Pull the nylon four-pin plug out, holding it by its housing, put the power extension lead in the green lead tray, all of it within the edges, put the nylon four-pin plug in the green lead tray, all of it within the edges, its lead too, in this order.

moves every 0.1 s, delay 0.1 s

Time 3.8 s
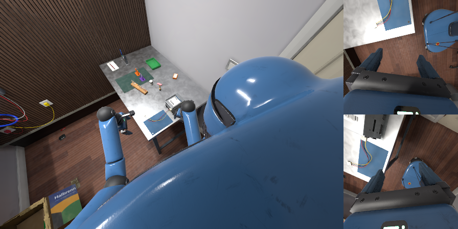C559 R518686349494598518594511468094e535650263 L430672330512597519524516404094e440643247

hold
B501502499
B505506496
B509512491
B514519487
B518525483
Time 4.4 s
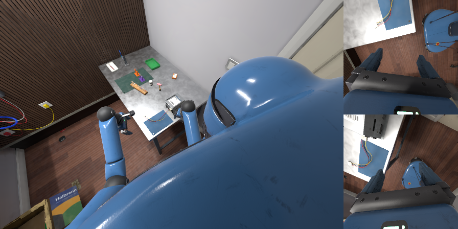C559 R517686349494598518594512468094e534650263 L429672330512597519524516404094e440643246

B523531479
B527535475
B530540472
B532543470
B535546467
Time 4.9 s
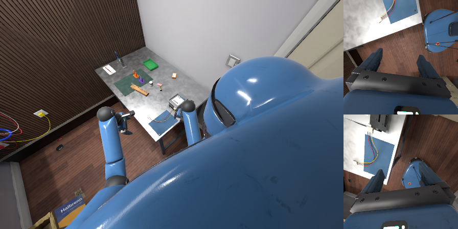C559 R518686349494598518594511468094e537650264 L429672330512597519524516404094e443643246

B538549465
B540551464
B540552463
B541553462
B540553463
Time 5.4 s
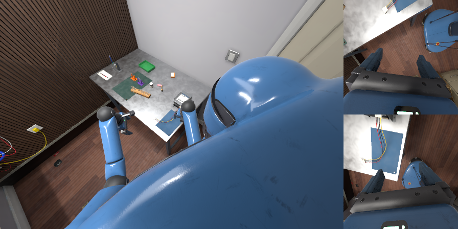C559 R518686349494598518594511468094e538650264 L430672331512597519524516404094e444643246

B539551464
B538549465
B537547466
B533544469
B530540472
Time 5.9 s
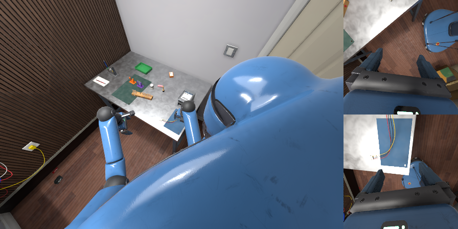C559 R518686349494598518594511468094e538650264 L430672331512597519524516404094e443643246

B527536475
B523531478
B519526482
B515520486
B510514490
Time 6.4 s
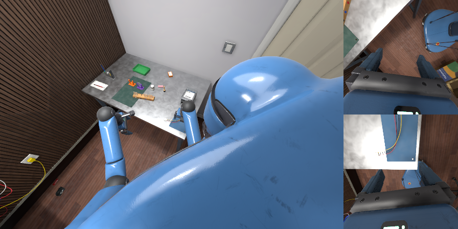C559 R518686349494598518594511468094e537650264 L430672331512597519524516404094e442643247

B505508495
hold
B502502498
B505504497
B509508495
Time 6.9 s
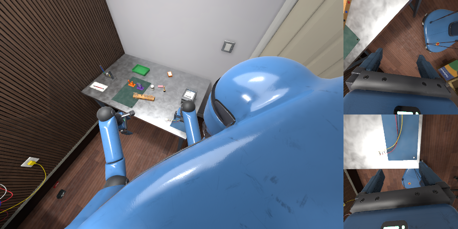C559 R517686349494598518594512468094e534650263 L429672331512597519524516404094e440643247

B512510494
B514513492
B517516491
B519518489
B522520487
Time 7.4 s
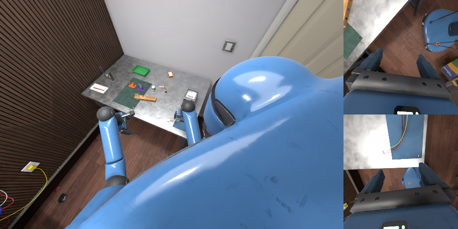C559 R518686349494598518594511468094e536650263 L430672330512597519524516404094e442643246

B524522485
B527524484
B529526483
B531529482
B533530481
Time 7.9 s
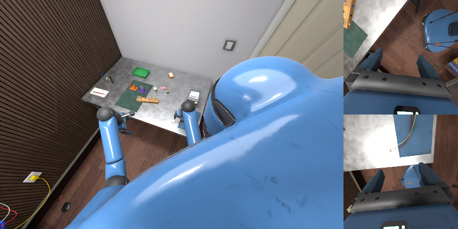C559 R518686349494598518594511468094e536650263 L429672330512597519524516404094e442643246

B535531480
B536533480
B537534479
B538534478
B539535477
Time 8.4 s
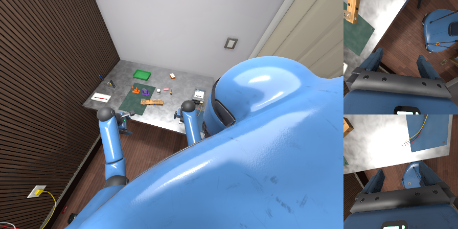C559 R518686349494598518594511468094e537650263 L430672331512597519524516404094e443643246

B540537477
B541537476
B541537476
B541537476
B541537477
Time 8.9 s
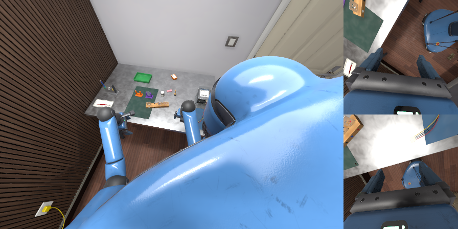C559 R518686349494598518594511468094e538650263 L430672331512597519524516404094e443643246

B541536477
B540535477
B539535477
B538534478
B537533479
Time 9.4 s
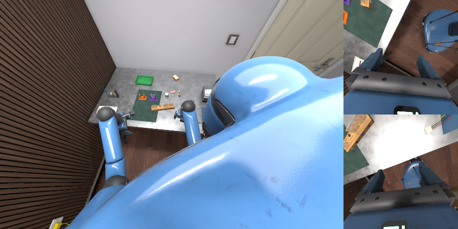C559 R518686349494598518594511468094e538650263 L430672330512597519524516404094e443643246

B535532480
B533531480
B532529481
B530527483
B528525484
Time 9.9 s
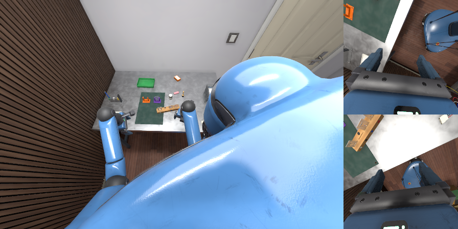C559 R518686349494598518594511468094e537650263 L430672331512597519524516404094e443643246

B525524485
B523522487
B521519488
B518516489
B515514491
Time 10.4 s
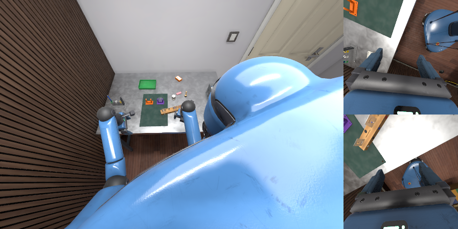C559 R518686349494598518594511468094e537650263 L430672331512597519524516404094e442643246

B512512493
B510509495
B507506496
B504503498
hold
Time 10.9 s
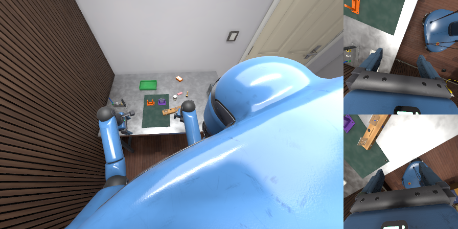C559 R518686349494598518594511468094e536650263 L430672330512597519524516404094e441643247

hold
R502500503500505502460
R502501507500512503460 L501499499
R502503513500522506460 L500499498501500500500
R503504520500532509500 L500499497502500500500
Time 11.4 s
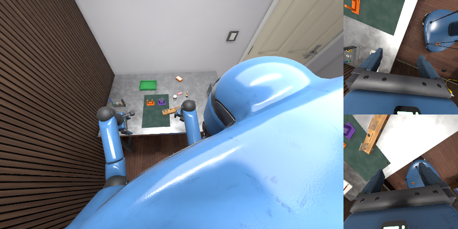C559 R518687352493598519589515456094e534650264 L430672330512597519524516404094e440643247

R507504525499540512460 L500498497
R509504528498545514467 L501498497502500501500
R512504529498547515500 L502498496502500501500
R513503529498548515500 L502497496502500501500
R515501529497548516500 L501497496502500500500
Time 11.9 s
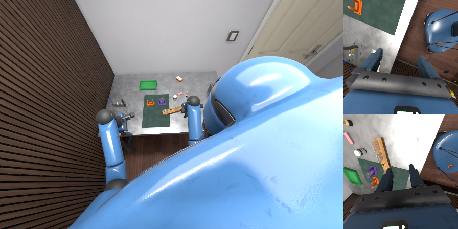C559 R523689366486596524524527407044e532651273 L430671328511597523524520405094e441645243

R516500528497547517500 L501498496502500500500
R518500528497547517500 L501498496502500500500
R520500528496547518500 L501497496502500501500
R522499527496547519500 L501497496502500501500
R524498526496547519500 L501497496502500500500
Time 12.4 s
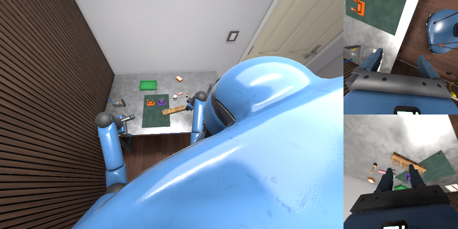C559 R533690382480592533435513425044e533651284 L431669326510596527523524406094e442646240

R526497526496547520500 L501497496502500500500
R527496525496546521500 L501497495
R529496524496545522500 L501497495502500501500
R531495523496545523500 L501497496
R533494521495545524500 L501497496502500500500
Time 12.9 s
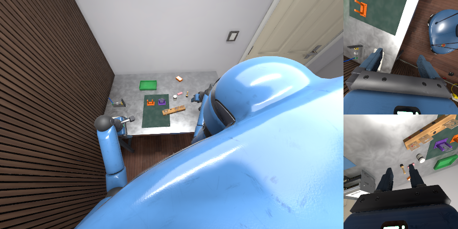C559 R548688396478587545403474503044e536650293 L431668324509595530523527407094e443647237

R534494520495545525500 L502497496502499500500
R536493519496545526500 L502497495502499501500
R538492517497544526500 L501496495502500501500
R539492516497543527500 L501496495502500500500
R540491515497543528500 L501496495502500500500
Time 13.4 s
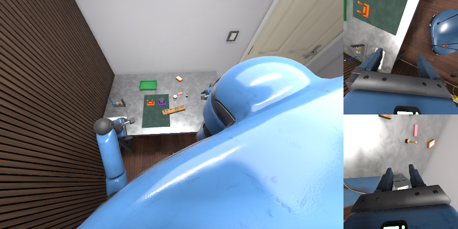C559 R568684406480580556460441570044e543648302 L432666322508594534524531408094e444648233

R542490512497543529500 L501497495502500500500
R544490510498542530500 L501497496502500500500
R545489509499541530500 L501496496502500501500
R546488507499541531500 L501496495502500501500
R547488504500541532500 L502496494502500500500
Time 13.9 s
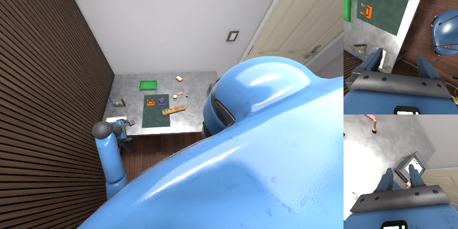C559 R592679412486573567554449567044e552644308 L432664319508592538523535409094e444649230

R547488502501539532500 L502496495502500500500
R543488500502535530500 L501496496502500501500
R538489499502530526500 L501497496
R526493499502521518500 L500498497501500500500
R516495499501513511500 L500499498
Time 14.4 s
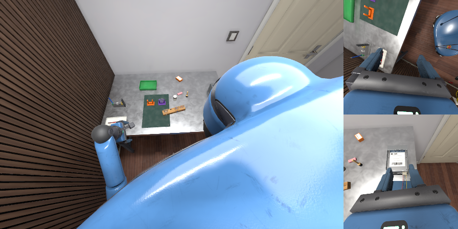C559 R615673413494565576599493513044e562640311 L433662317507591541523538410094e445650227

R507498499500506505500
R502499500500502501500
hold
hold
R500501500 L500501500
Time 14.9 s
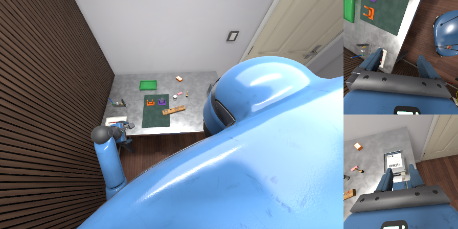C559 R618672413496564576600500505044e564639311 L433662316507591541523538411094e445650226

R500507500e500508500 L500507500e500507500
R500515500e500517500 L500515500e500516501
R499522500e500522499 L500522500e500521500
R499525500e500521499 L500526501e501522497
R500525500e500520499 L500525500e501521497
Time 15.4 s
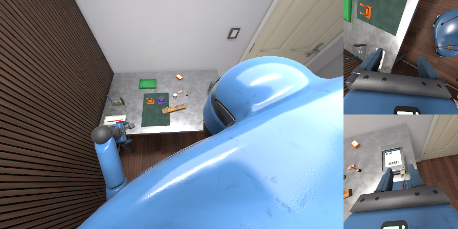C559 R618673413496564576600500505044e564638311 L433663317507591541523538411094e445649226

R500521499e500520500 L500521499e500520499
R500518499e500520500 L500518499e500520501
R500519500e500520500 L500519500e500520500
R500520500e500520500 L500520500e500520500
R500519500e500520500 L500519500e500520500
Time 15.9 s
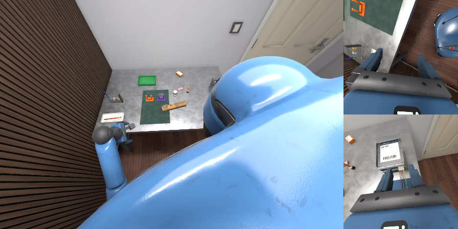C559 R618674413496564576600500505044e564638311 L433664317507591541523539411094e445649225

R500515500e500520500 L500515500e499520502
R500507500e500514500 L500507500e499514504
hold
hold
hold
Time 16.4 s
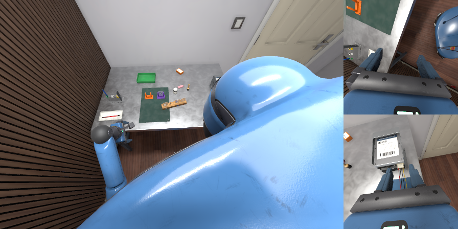C559 R618672413496564576600500505044e564640311 L433662317507591541523538411094e445650226

hold
R500505502
R499510504
R498515506
R499518507
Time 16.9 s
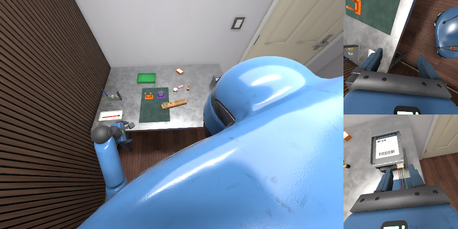C559 R617675414496564576600500505044e564639312 L433662317507591541523538411094e445650226

R499516507
R499512506
R499508505
R499506505500499500500
R499505505
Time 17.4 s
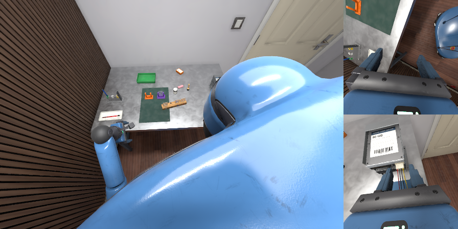C559 R617682418496564576600500505044e565638314 L433662317507591541523538411094e445650226

R500504505
R500503503
hold
hold
R500499499501500500465
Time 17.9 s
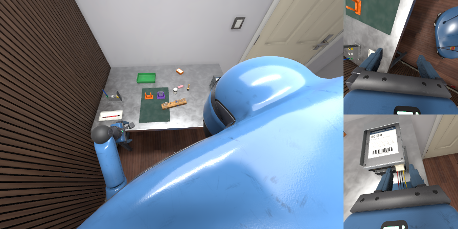C559 R617684419495564576600500506044e566636316 L433662317507591541523538411094e445650226

hold
hold
hold
hold
hold
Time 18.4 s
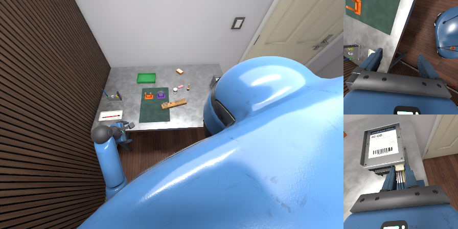C559 R617684419495564577600500506023e566637316 L433662317507591541523538411094e445650226

hold
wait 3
R500500496
R501500493
R503500492499498500500
R504500492499497500500
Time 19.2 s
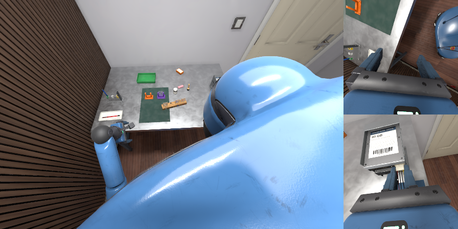C560 R617684418495563577600500506021e565637314 L433662316507591541523538411094e445650225

R500500492499502500500
R495500492499506500500
R499500492500501500500
R504500491499495500500
R501500490499499500500
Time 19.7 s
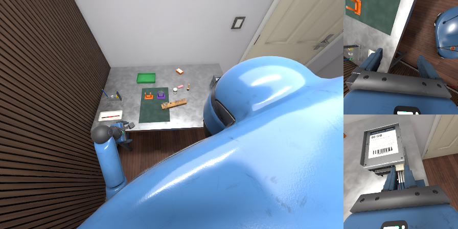C560 R616684418495563577600500506021e564638313 L433662316507591541523538411094e445650225

R496500490499505500500
R500500490499501500500
R505500490499494500500
R501500490499498500500
R496500490499506500500
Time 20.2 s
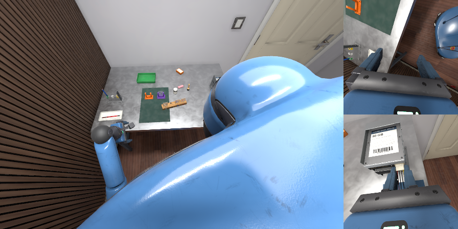C560 R617684418494563577600500508021e566637314 L433662316507591541523538411094e445650225

R500500490499502500500
R505500490499494501500
R501500489499498500500
R497500489499506500500
R500500490499501500500
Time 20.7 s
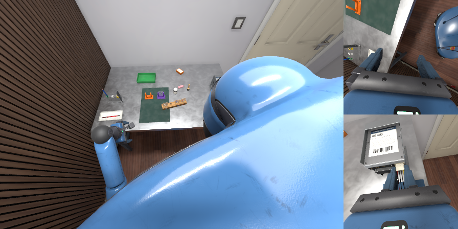C560 R617684417497563577600499505021e566637313 L433662316507591541523538411094e445650225

R505500490499494500500
R501500489499499500500
R496500491499506500500
R498500496499504500500
R502500501500498500500
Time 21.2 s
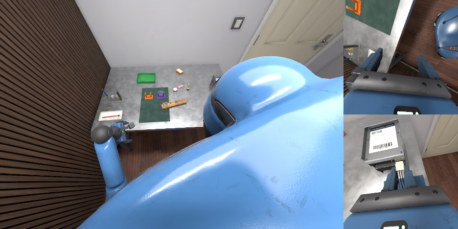C559 R616684416497564577600500503021e563639313 L433662317507591541523539411094e445650227

R503500502
hold
hold
hold
hold
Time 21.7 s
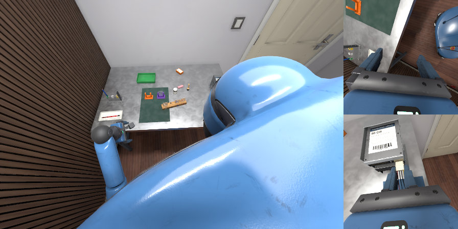C560 R617684416496564577600500506021e564638313 L433662316507591541523538411094e445650226

hold
L500500500
hold
R500500498
R500500495
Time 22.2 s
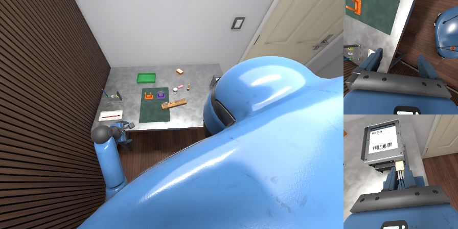C559 R617684416496564577600500506021e564638313 L433662316507591541523538411094e445650226

R501500493
R499499492
R497497491
R491492487
R485484482
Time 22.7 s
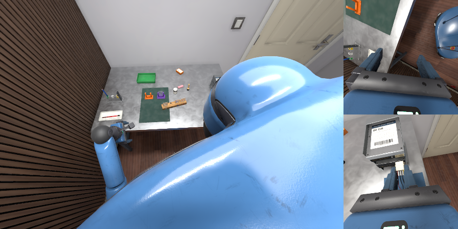C559 R616683411496564577600500505021e563640310 L433662316507591541523538411094e445650226

R480475478
R477467475
R475462473501500500500
R475461473
R475462473502499501500
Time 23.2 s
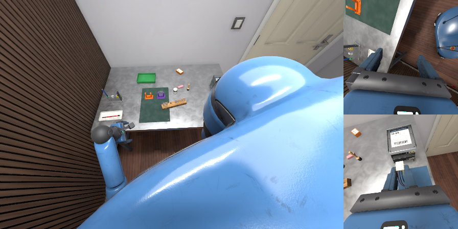C559 R604667398497563577600499505021e552647299 L433662317507591541523538411094e445650226

R476461474
R476461474
R476461474501500500500
R479463478
R484466483501499501500
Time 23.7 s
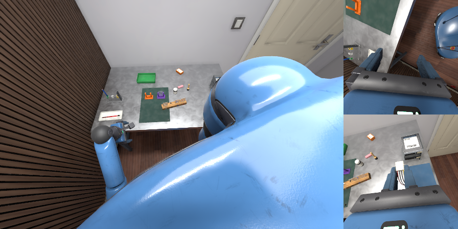C559 R591646383497561579600500505021e544650290 L433662317507591541523538411094e445650226

R490470490501499501500
R496476497501499500500
R497476503502499500500
R495472507
R492466512501499500500
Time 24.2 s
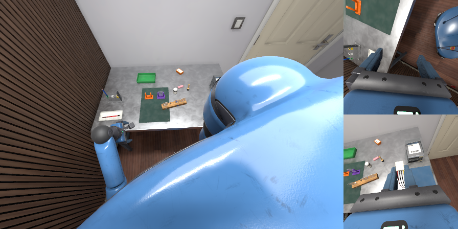C559 R586631380495559580600500506021e546650292 L433662316507591541523538411094e445650226

R489461516501498500500
R486459521500497500500
R483462526500496500500
R480470531500496501500
R476481535501497501500
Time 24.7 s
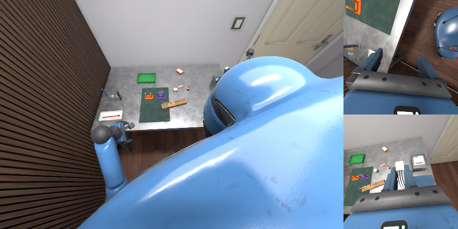C559 R579610392491559580599500511021e556643308 L433662317507591541523538411094e445650226

R473490539501497500500
R471496541500496500500
R470498543500496500500
R470500544501496500500
R471500544501496500500
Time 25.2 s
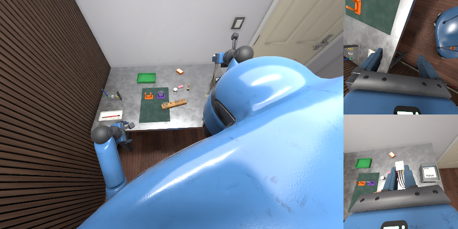C559 R564606414485559579598500518021e554637324 L433662316507591541523538411094e445650226

R472500543501496500500
R473499540500497500500
R475499535500497500500
R479500531501497499500
R483500526501497500500
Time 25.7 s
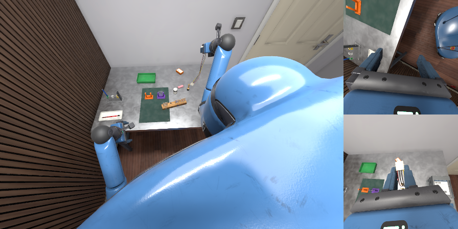C559 R549606436480559578597500524021e547630336 L433662316507591541523538411094e445650226

R486500521501497500500
R489500517
R492500512500499500500
R496499508500499500500
R498499504
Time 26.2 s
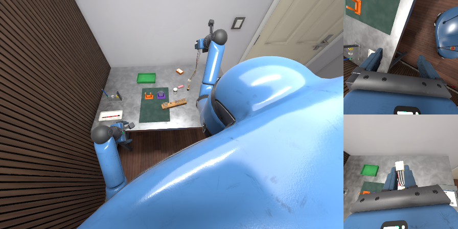C559 R542606446477559578596500528021e544625342 L433662316507591541523538411094e445650226

hold
hold
hold
hold
hold
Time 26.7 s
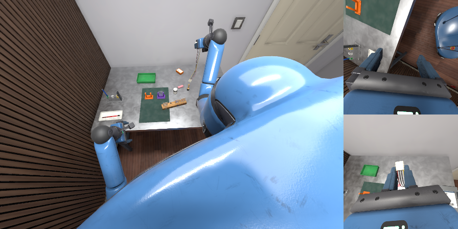C559 R542606447477558578596500529021e544625342 L433662316507591541523538411094e445650226

hold
hold
hold
hold
hold
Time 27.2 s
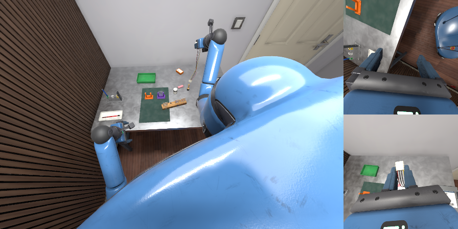C559 R542606447477558578596500529021e544625342 L433662316507591541523538411094e445650226

hold
hold
hold
B502499503
B507496512
B514491525
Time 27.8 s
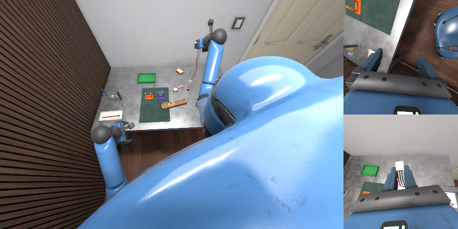C559 R542606447477558578596500529021e544625343 L433662317507591541523538411094e445650226

R498502503 B520487537
B525483546
B530481554
B534479560
B535478563
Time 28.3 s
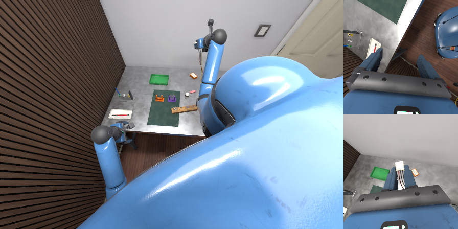C559 R542606447477558578596500529021e544625342 L433662316507591541523538411094e445650226

B535478564
B534479563
B532481558
B528483552
B523485543
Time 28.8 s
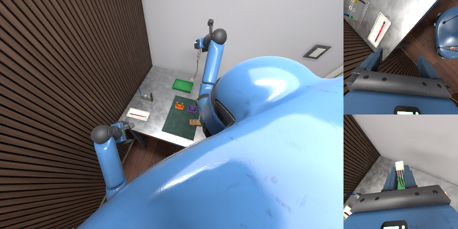C560 R542607447477559578596500528021e544625342 L433662316507591541523538411094e445650225

B517488532
B511493520
B505497509
hold
hold
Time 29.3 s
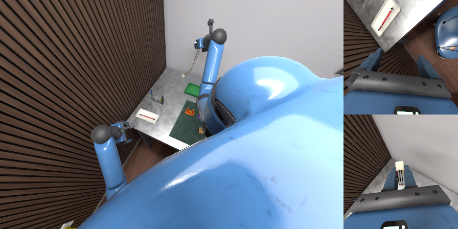C560 R542607447477559578596500528021e544624341 L433662316507591541523538411094e446650225

hold
hold
hold
hold
hold
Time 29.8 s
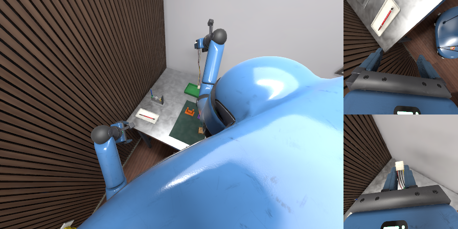C559 R542606447477558578596500529021e544625342 L433662316507591541523538411094e445650226

hold
hold
hold
hold
hold
